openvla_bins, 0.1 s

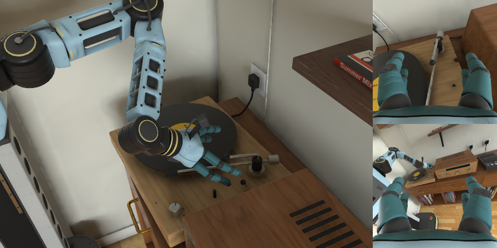R -458 212 317, 83 -18 53, 47 73 -49, 112, tips 19 -66 131, 19 66 131, -19 66 131, -19 -66 131. L 80 71 859, 79 22 57, 28 71 -65, 112, tips 19 66 131, 19 -66 131, -19 -66 131, -19 66 131. Camera 749, -8 -78 -62

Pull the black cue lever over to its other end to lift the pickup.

128 128 128 128 128 128 255 128 128 128 128 128 128 128 128 128 128 128 128 132 130 132 128 128 128 255 128 128 128 128 128 128 128 128 128 128 128 128
